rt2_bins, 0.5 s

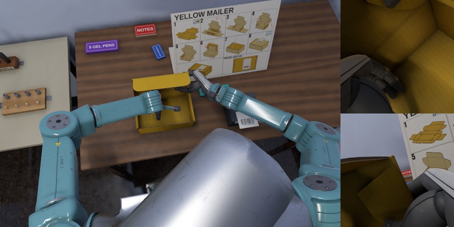R 516 -63 906, 9 89 -44, 99 -10 0, 10, tips 16 33 123, 21 57 124, 4 59 124. L 455 28 805, -29 -1 -96, -96 3 29, 41, tips 15 -20 125, 21 -76 126, 4 -75 126. Base. Camera 113 44 1736, 33 -7 -94, -17 -99 1

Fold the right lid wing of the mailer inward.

0 128 128 128 128 128 128 255 128 129 128 128 125 127 128 126 128 128 128 128 128 128 128 128 128 128 128 127 130 128 128 128 127 128 128 128
